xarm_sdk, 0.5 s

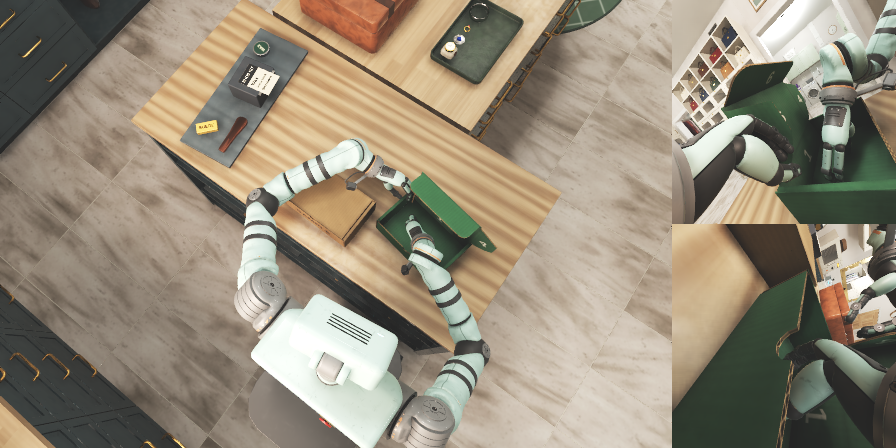R 495 40 16, 33 -16 -93, 49 87 2, 55, tips 13 5 105, 18 73 105, 4 73 105. L 530 130 123, -5 -53 -85, -36 80 -48, 14, tips 13 -26 105, 18 -53 105, 3 -52 105. Base. Camera 76 -33 1444, 20 20 -96, 60 -80 -4
right.set_servo_cartesian([495.2, 40.1, 15.8, 178.6, 21.2, 150.5])
right.set_gripper_position(584)
right.move_thumb(12.9, 5.1, 104.7)
right.move_index(17.6, 73.2, 105.2)
right.move_middle(3.6, 73.0, 105.0)
left.set_servo_cartesian([530.0, 129.7, 122.6, -150.8, -13.3, -163.1])
left.set_gripper_position(150)
left.move_thumb(12.6, -25.6, 104.6)
left.move_index(18.2, -52.8, 105.2)
left.move_middle(3.5, -52.0, 105.3)
base.move(0.0, 0.0, 0.0)

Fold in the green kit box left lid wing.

right.set_servo_cartesian([497.0, 38.5, 5.1, 178.3, 20.9, 150.5])
right.set_gripper_position(429)
right.move_thumb(18.9, 12.7, 105.2)
right.move_index(18.6, 72.2, 104.7)
right.move_middle(3.7, 72.5, 105.1)
left.set_servo_cartesian([480.3, 185.1, 126.3, -153.0, -14.9, -162.5])
left.set_gripper_position(176)
left.move_thumb(12.1, -24.9, 104.6)
left.move_index(18.1, -53.8, 105.2)
left.move_middle(3.6, -54.2, 105.9)
base.move(0.1, 0.0, 0.0)
